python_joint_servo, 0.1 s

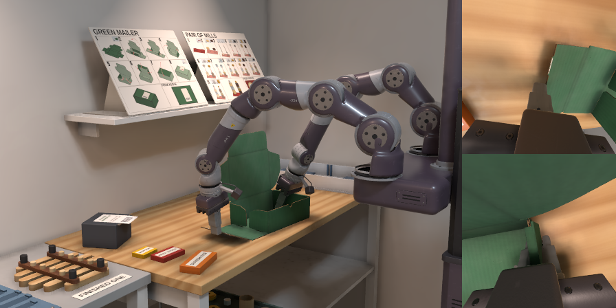R joints -9 39 52 62 -57 6 68, 554 -123 19, 41 -2 -91, -5 -100 0, 13. L joints 16 57 18 70 18 38 -32, 527 277 40, 3 -20 -98, -3 -98 20, 0. Torso joints 792. Base. Camera -542 1563 574, 61 -77 -18, -79 -62 0
right.servo_j([-0.164, 0.685, 0.910, 1.083, -1.000, 0.097, 1.193])
right.gripper.move(0.013)
left.servo_j([0.272, 0.994, 0.309, 1.223, 0.317, 0.669, -0.552])
left.gripper.move(0.000)
torso.move(0.792)
base.move(0.000, 0.000, 0.000)

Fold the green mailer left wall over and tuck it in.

right.servo_j([-0.162, 0.693, 1.002, 0.973, -1.033, 0.099, 1.225])
right.gripper.move(0.010)
left.servo_j([0.311, 0.955, 0.327, 1.236, 0.541, 0.753, -0.751])
torso.move(0.790)
